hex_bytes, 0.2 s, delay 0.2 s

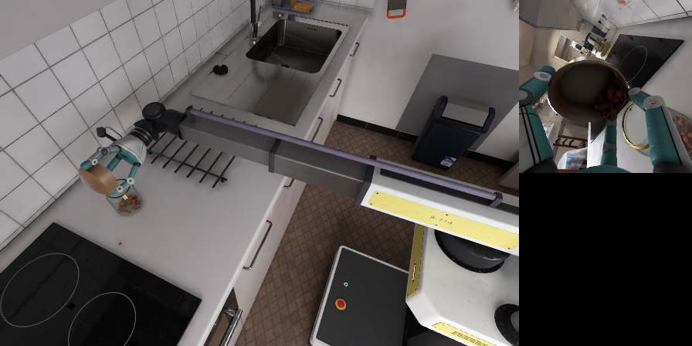R -417 593 440, -42 14 -90, 5 99 14, 78, tips 0 -82 142, 18 23 149, -17 23 149. Camera 1641, 0 78 62, 100 1 0

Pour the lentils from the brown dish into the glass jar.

7FF7AC7F98618037F68F6800800800800800800800800800
